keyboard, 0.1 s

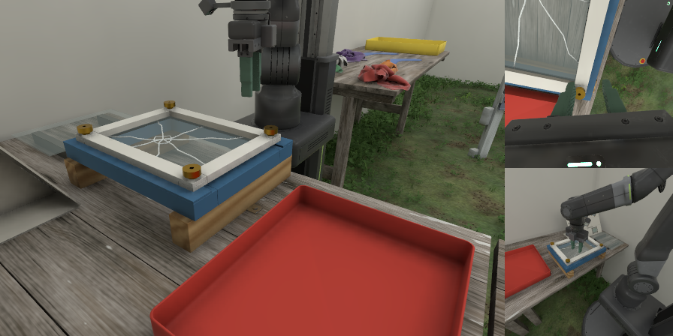R -1 150 630, 1 100 0, 31 0 95, 40. Base. Camera 336, 0 46 89, 100 -1 0

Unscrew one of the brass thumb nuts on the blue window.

> a21 f3 w15 e11
